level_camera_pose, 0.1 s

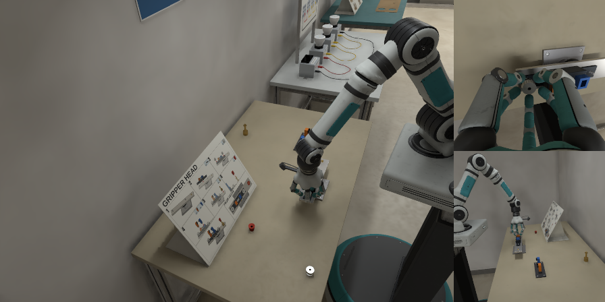R 229 912 810, 9 98 17, 99 -10 8, 35, tips 0 -25 146, 24 -8 146, 15 20 147, -15 20 147, -24 -8 147. Base. Camera 1004, -6 64 77, 100 9 0
R557728452509598517599490508035t500500500i500500500m500500500r500500500l500500500 B500500500

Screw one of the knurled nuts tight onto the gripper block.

R557728452509598517598489516035i499500500
